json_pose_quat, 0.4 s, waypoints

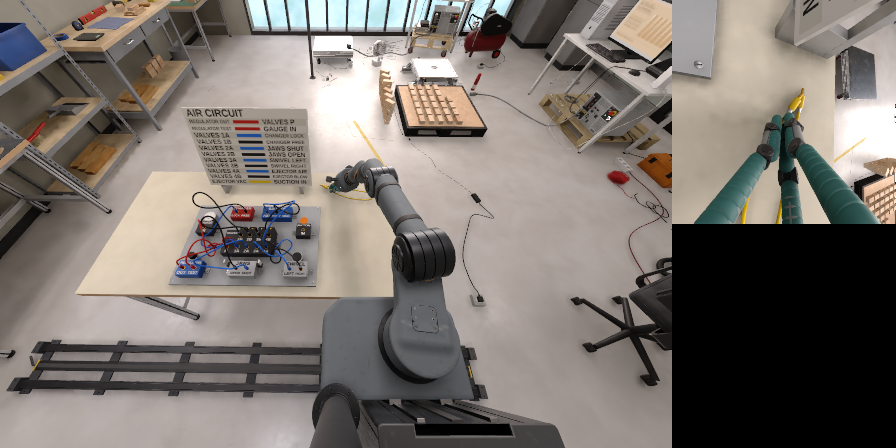R 800 188 21, 41 43 -81, 50 63 59, 6. Base. Head 0 57. Camera 10 168 911, 54 0 -84, 0 -100 0
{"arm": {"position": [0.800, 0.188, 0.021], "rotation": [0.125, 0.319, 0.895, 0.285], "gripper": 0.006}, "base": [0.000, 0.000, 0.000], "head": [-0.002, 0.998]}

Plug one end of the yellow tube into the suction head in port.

{"arm": {"position": [0.799, 0.188, 0.030], "rotation": [0.124, 0.319, 0.896, 0.284], "gripper": 0.000}}
